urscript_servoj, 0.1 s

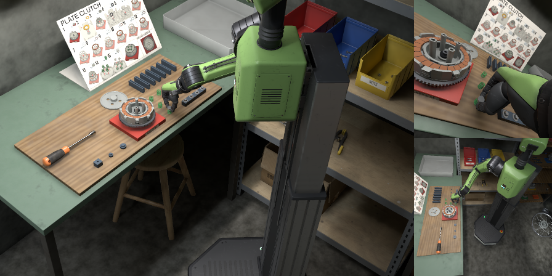R joints -30 43 122 -75 82, 319 -386 895, 4 3 -100, 59 -80 0, 6, tips 15 32 125, 16 60 125, 6 44 67, -10 41 60. Torso joints 826. Base. Camera 318 1284 2317, -6 -72 -69, -100 5 4
servoj([-0.5255, 0.7480, 2.1274, -1.3023, 1.4353])
rq_move(240)
set_thumb([0.015, 0.032, 0.125])
set_index([0.016, 0.060, 0.125])
set_middle([0.006, 0.044, 0.067])
set_ring([-0.010, 0.041, 0.060])
set_torso([0.826])
set_base([0.000, 0.000, 0.0000])

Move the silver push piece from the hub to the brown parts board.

servoj([-0.5269, 0.7478, 2.1234, -1.2941, 1.4247])
rq_move(255)
set_thumb([0.016, 0.038, 0.123])
set_index([0.016, 0.056, 0.124])
set_ring([-0.010, 0.041, 0.059])
set_base([0.000, 0.000, 0.0001])
